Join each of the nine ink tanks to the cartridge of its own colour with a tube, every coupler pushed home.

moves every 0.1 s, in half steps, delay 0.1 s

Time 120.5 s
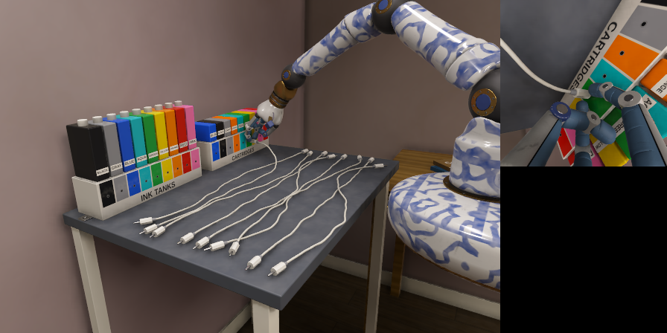C518 R500570549451582531431442543028t500528601i518508647m483507647e585482482

Ri502503500
hold
hold
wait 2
R519506486501502498500
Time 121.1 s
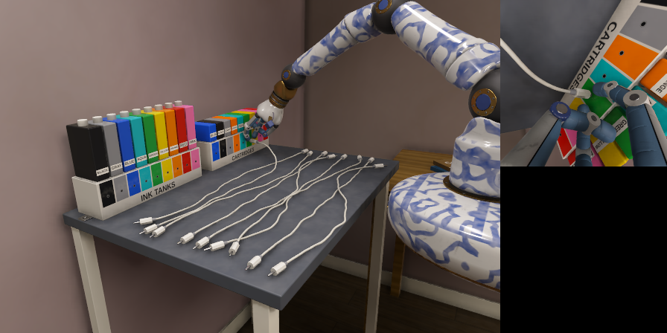C518 R500570549451582531431442543033t500529602i520511647m480511647e585482482

R534512475501504498500
R527508481
R511502494
hold
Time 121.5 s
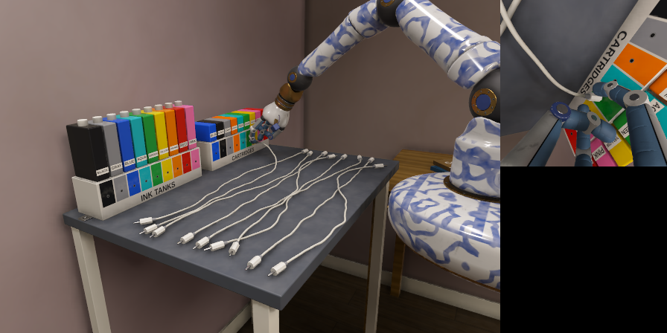C518 R505572546452582532431442544033t500529602i520511647m480511647e587478480

R500500500m500500499
Ri492496499m508496499
Ri491495500m509495500
Ri491495499m509495500
